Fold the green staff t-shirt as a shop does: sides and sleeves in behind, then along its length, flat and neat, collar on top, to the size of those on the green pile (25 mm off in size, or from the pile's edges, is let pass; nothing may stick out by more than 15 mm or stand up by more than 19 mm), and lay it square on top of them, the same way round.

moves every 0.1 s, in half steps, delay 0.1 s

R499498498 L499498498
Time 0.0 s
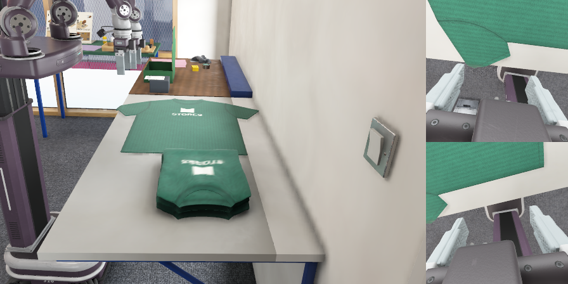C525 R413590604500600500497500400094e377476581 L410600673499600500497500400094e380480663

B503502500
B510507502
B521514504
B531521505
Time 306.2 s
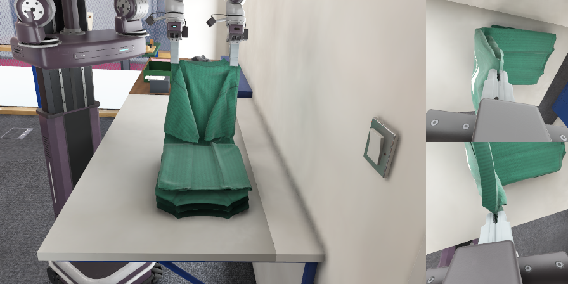C525 R466570558501597476503476403004e413470560 L518569561501597475504475403003e468470597

R498494449500500500500 L499494446
R497502447 L498502444
R497512447 L496510445
R500520448 L497518447
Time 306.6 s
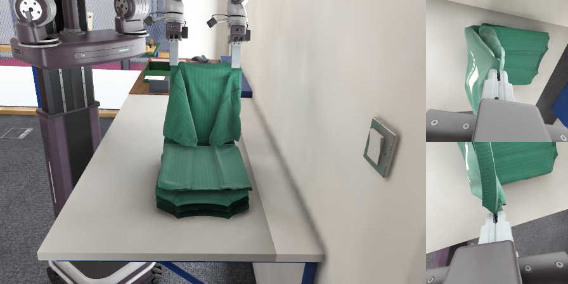C525 R467571548501597476503476403004e413469554 L518570549501597475504475403003e469473591

R498526449 L498524449
R499530451 L499528451
R497530451 L498530453
R498530453 L498530455
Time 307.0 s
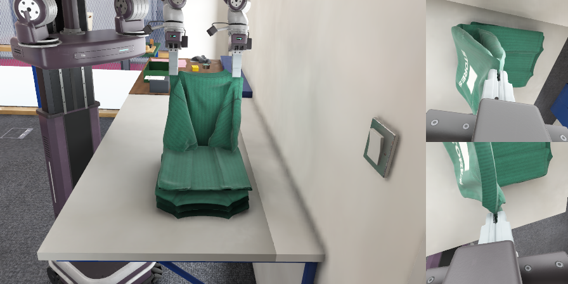C525 R467578536501597476503476403004e417472549 L519577538501597475504475403003e471480584

R497534458 L498532455
R498536460 L497534458
R499538461 L498536460
R499538461 L499538461
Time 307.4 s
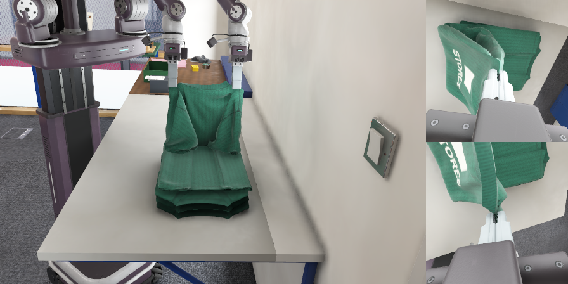C525 R467585528500597476503476403004e421477544 L519584530501597475504475403003e473488578

R497540462 L499540461
R497540462 L497540462
R499540461 L497538462
R499538461 L497538462
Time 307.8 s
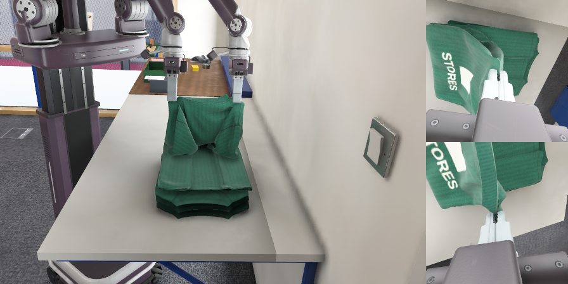C525 R468594520500597476503476403004e424483539 L519593522501597475504475403003e475497572

R499538461 L499538461
R499538461 L499538461
R499536461 L499536461
R497536462 L497536462
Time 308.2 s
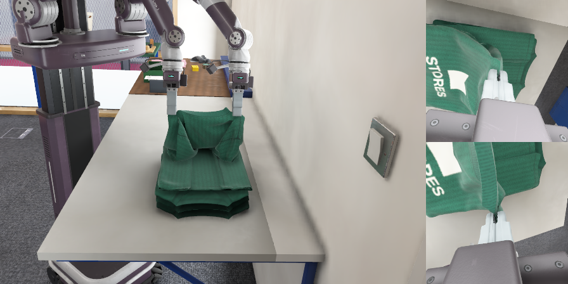C525 R468602512500597476503476403004e428489534 L520601513501597475504475403003e476508567

R498534464 L498534464
R498530468 L498530468
R497526473 L500526474
R498522479 L499520477
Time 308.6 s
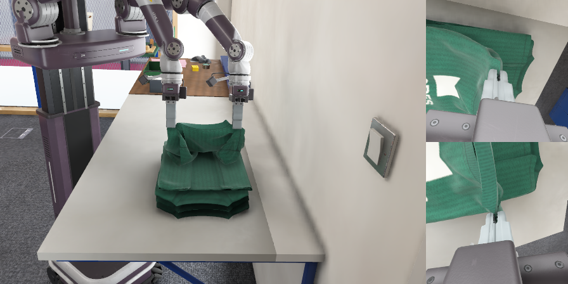C525 R468609505501597476503476403004e430495529 L520608506501597475504475403003e476519564

R499516483 L497516484
R499512487 L497510488
R497506493 L498506494
hold
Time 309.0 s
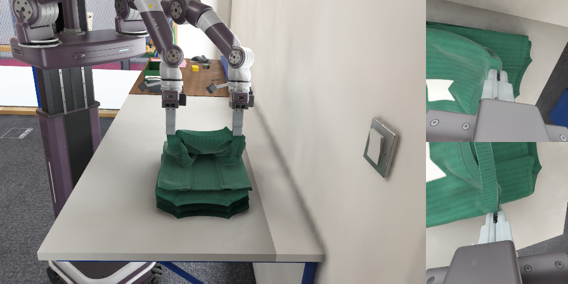C525 R468613502501597476503476403004e430498527 L520612503501597475504475403003e475525562

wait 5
R498498501
hold
hold
hold
L497496503
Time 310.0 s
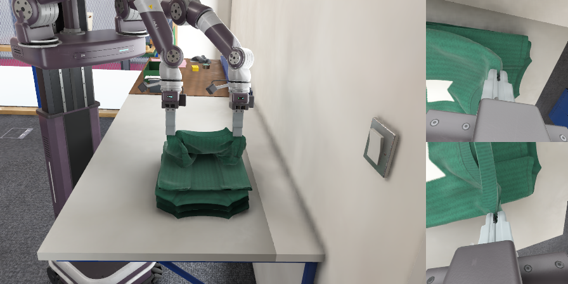C525 R468612502501597476503476403004e430498527 L520611503501597475504475403003e475525562

R497498503 L498496505 B501499500
R498498505 L498498505
R498498505 L499498507 B502498500
R497498508 L498498510 B502497500
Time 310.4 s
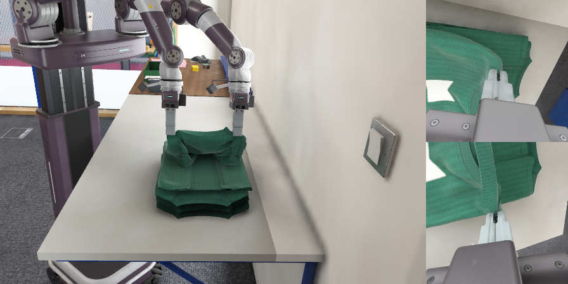C525 R468612502501597476503476403004e430498527 L520611504501597475504475403003e476525562

R498498510 L496498510 B503496500
R496498512 L495498513 B504496500
R497498514 L495496515 B504495500
R498498516 L498498516 B505495500
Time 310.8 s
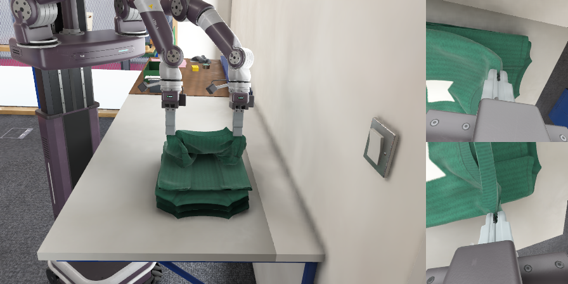C525 R468612502501597476503476403004e431498526 L520611504501597475504475403003e476521561

R496498517 L496498517 B505494500
R497498519 L495498519 B506493500
R498500520 L496498521 B507492500
R496498521 L497498523 B507492499
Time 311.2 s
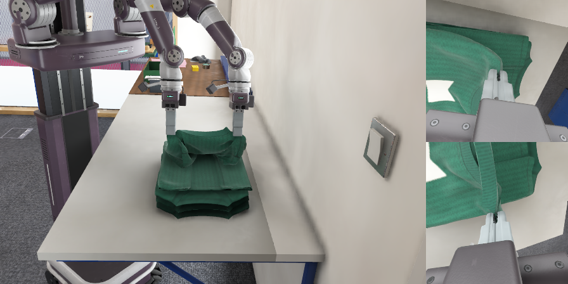C525 R468612503501597476503476403004e431497525 L520611504501597475504475403003e477518558

R497498523 L497498523 B507492499
R496498526 L497496525 B508491500
R496498528 L496496528 B509490500
R496500528 L496498528 B509490500
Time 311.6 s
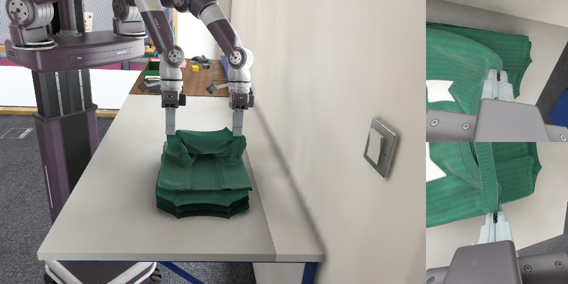C525 R468612503501597476503476403004e431497523 L520611504501597474504474403003e478514555

R496500528 L496498528 B509490500
R497498529 L497498529 B510489500
R496496532 L496498532 B510488500
R496498532 L497498534 B510488500
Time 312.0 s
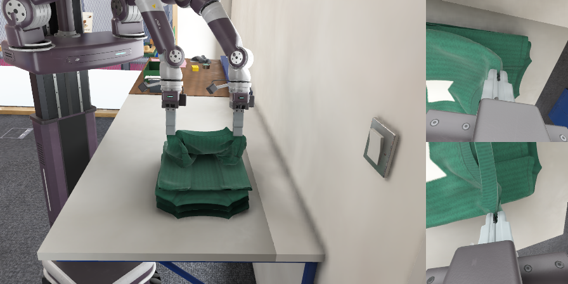C525 R468612503501597476503476403004e432496521 L520612504501597475503475403003e479510552

R496500532 L497496534 B510488499
R495498535 L495498535 B511488499
R495498535 L495498535 B511487500
R497498534 L497498534 B512487500
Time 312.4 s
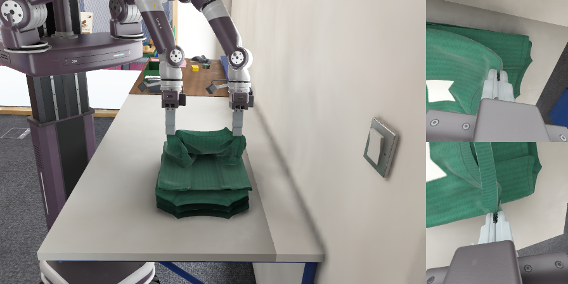C525 R468612503501597476503476403004e432496519 L520611504501597474503474403003e480506549

R495500535 L495498535 B512487500
R495498535 L497496534 B512487500
R496498536 L497500538 B511487500
R496498536 L496498536 B512486499
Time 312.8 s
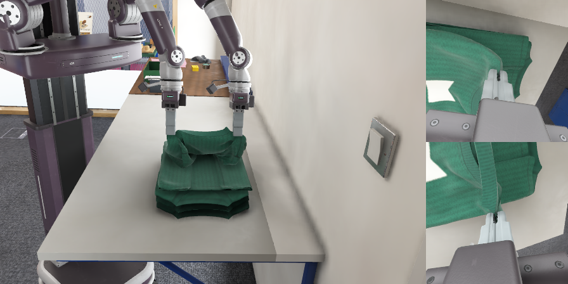C525 R468612503501597476503476403004e432496516 L520611504501597475503475403003e481503545

R496498536 L496498536 B512486499
R495498535 L496498536500500500500 B512486500
R498498536 L498498536 B512487500
R496498536 L496498536 B512487500
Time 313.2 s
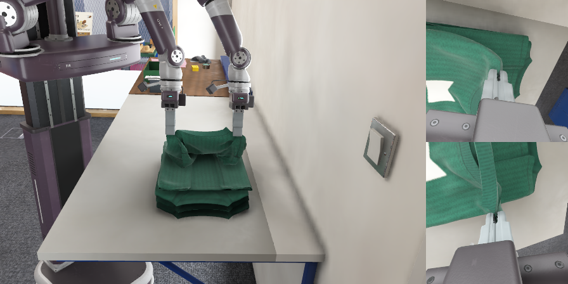C525 R468612503501597476503476403004e432496514 L520611504501597474503474403003e482501541

R496498536 L498498536 B511487500
R495498535 L496498536 B511487500
R495498535 L495496535 B512487500
R497500534 L495496535 B512487499
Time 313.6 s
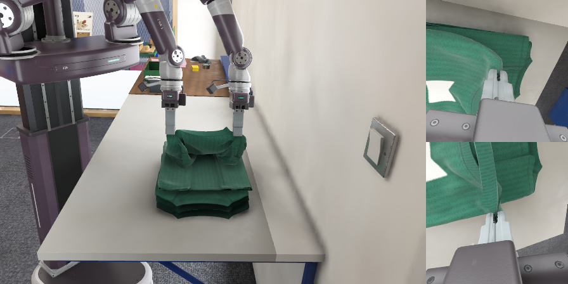C525 R468612503501597476503476403004e432496511 L520611504501597474503474403003e484499538

R499500533 L496500532 B511487499
R496498532 L498498531 B510487500
R494498533 L496498532 B510488500
R494498533 L494498533 B510489500
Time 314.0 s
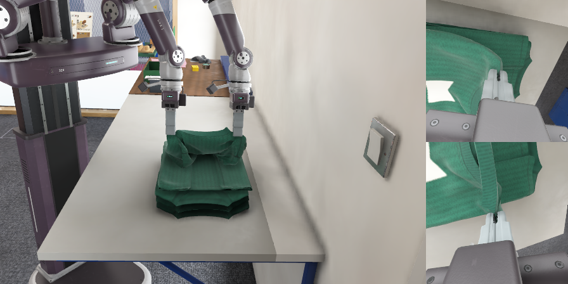C525 R468612503501597476503476403004e431497509 L520611504501597474503474403003e484498535

R495498530 L496498532 B510489500
R497498528 L497498529 B510489500
R496498526 L497498528 B509490500
R496498526 L497498523 B509490500
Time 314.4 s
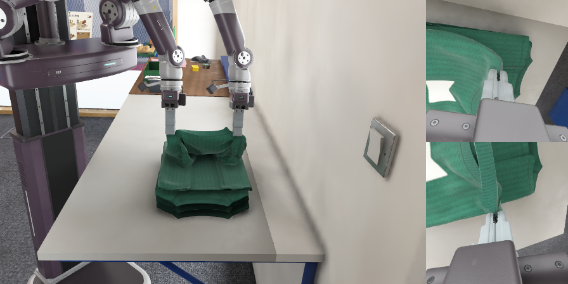C525 R468612503501597476503476403004e431498507 L520611504501597474503474403003e485497533

R496498526 L496498526 B508490499
R497498523 L495498524 B508491499
R496498521 L496498521 B507492500
R496498521 L498496520 B507492500
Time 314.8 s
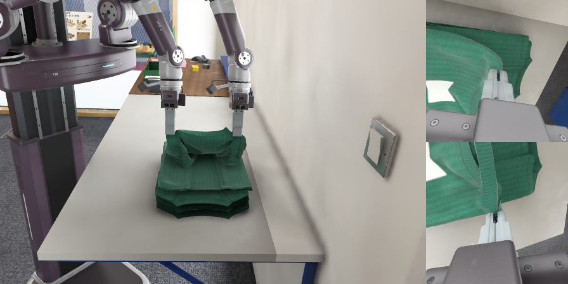C525 R468612503501597476503476403004e430498505 L520611504501597474503474403003e486496531

R497500519 L498498520 B506493500
R496498517 L496498517 B506494500
R497498514 L496498515 B505494500
R497498514 L497498514 B504495500
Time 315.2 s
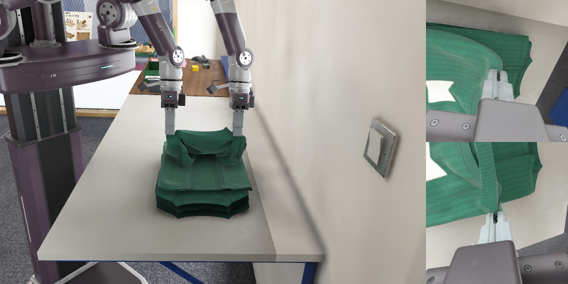C525 R468612503501597476503476403004e430499503 L520611504500597474503474403003e486495529

R496498511 L497498512 B504496500
R496498511 L498496510 B504496500
R498498510 L499498507 B503497500
R498498505 L498498505 B502498500
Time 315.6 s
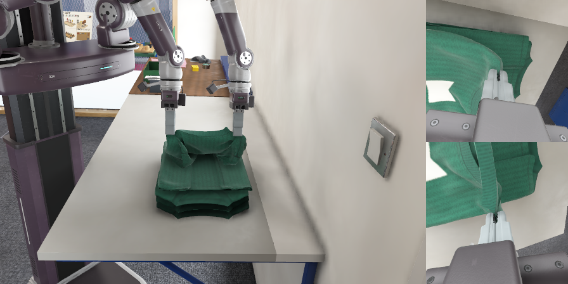C525 R468613503501597476502476403004e430499502 L520611504500597474503474403003e486495528

R497498503 B501498500
L497496503
hold
hold
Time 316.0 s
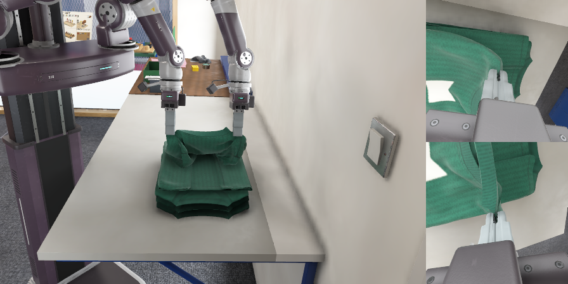C525 R468612503501597476503476403004e430499502 L520611504501597474503474403003e486495528

R498498501
hold
hold
hold
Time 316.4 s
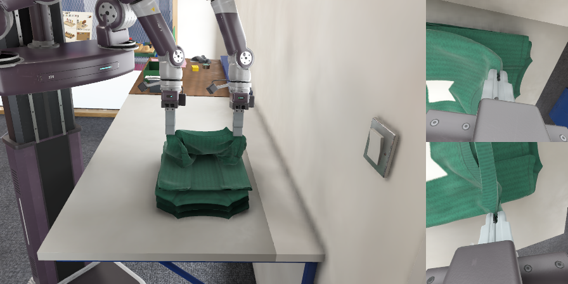C525 R468613503501597476503476403004e430500502 L520611504500597474503474403003e486495528

R497498493502500499500 L497498493502500499500
R498500486 L496500486
R499502477504500500500 L498504479504500500500
R499504472506500499500 L499506472506500499500
